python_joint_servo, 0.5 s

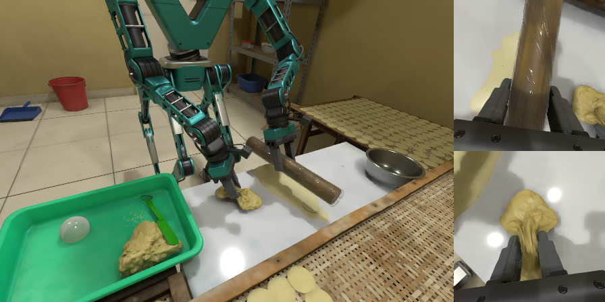R joints 19 -6 -18 56 17 -55 140, 489 -24 36, 27 34 -90, 79 -61 0, 27. L joints 35 26 -68 80 17 -64 -111, 501 150 93, 45 8 -89, 17 -99 0, 52. Torso joints 22. Camera 872 -286 485, -72 42 -55, 46 88 7
right.servo_j([0.334, -0.112, -0.310, 0.983, 0.291, -0.966, 2.438])
right.gripper.move(0.027)
left.servo_j([0.614, 0.458, -1.194, 1.404, 0.305, -1.117, -1.929])
left.gripper.move(0.052)
torso.move(0.022)

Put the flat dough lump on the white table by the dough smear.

right.servo_j([0.347, -0.118, -0.303, 0.915, 0.299, -0.914, 2.418])
right.gripper.move(0.026)
left.servo_j([0.614, 0.460, -1.194, 1.409, 0.304, -1.120, -1.928])
left.gripper.move(0.043)
